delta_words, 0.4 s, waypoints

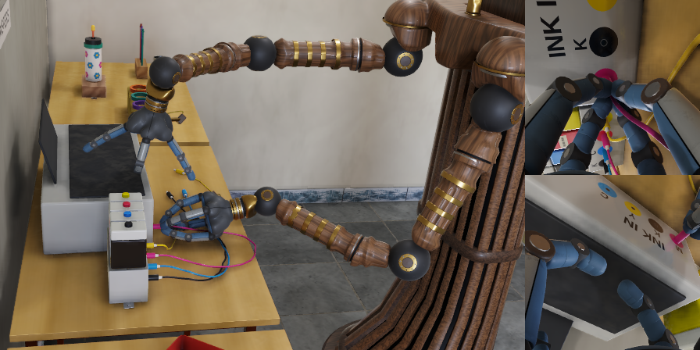R -272 781 1719, -23 97 -1, 5 0 -100, 25, tips 0 -23 163, 146 0 158, 0 23 163, -146 0 158. L -180 911 1640, -95 24 -23, 0 69 73, 0, tips 0 9 179, 12 -1 179, -1 -11 179, -9 0 180. Base. Camera 959, 4 41 91, 100 -9 0

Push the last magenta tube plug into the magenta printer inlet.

R left 1 down 1 open 1t500500500i500500500m500500500r499500499 L left 1 down 4 near 3 tipright 1 close 1t500488493i483501490m501519488r520500487 B501500500
